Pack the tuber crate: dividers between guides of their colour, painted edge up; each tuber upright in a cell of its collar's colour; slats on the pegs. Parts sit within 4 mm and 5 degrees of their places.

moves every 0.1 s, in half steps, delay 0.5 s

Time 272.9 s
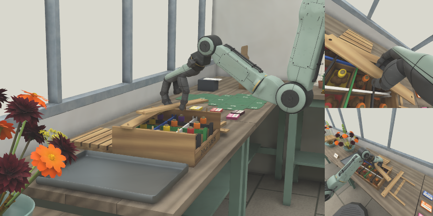C512 R511583658496600503416495554040t520525649i531584650m508584650r487552568e608564603

hold
hold
hold
R498512499
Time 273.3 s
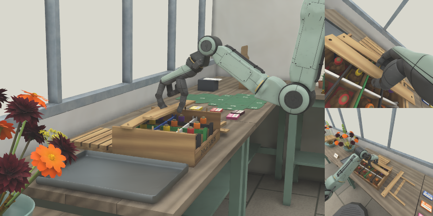C512 R508583647496600502407496536040t520525649i531584650m508584650r487552568e608564602

R496522498503500499500
R496518498504500500500
R499508497
R500504500
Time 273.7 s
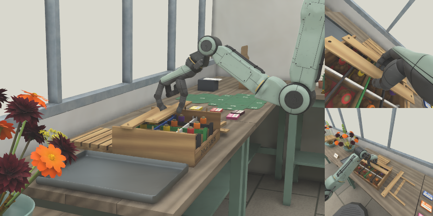C512 R508583646496600502406496533040t519525649i531584650m508584650r487552568e608564602

R500504500t502510498
R500504500
hold
hold
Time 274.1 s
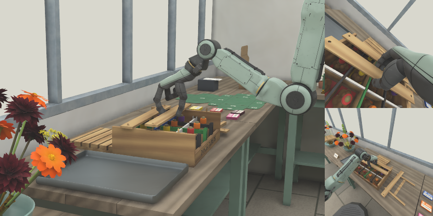C512 R507587646496600504406495533040t518525649i531584650m508584650r487552568e609565601

R501494498
R501486498
R498482499
R497484501
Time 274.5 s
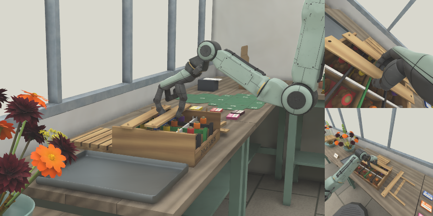C512 R508587646496600504406495533040t519525648i531584650m508584650r487552568e610565601

R500490500
hold
hold
R500500500
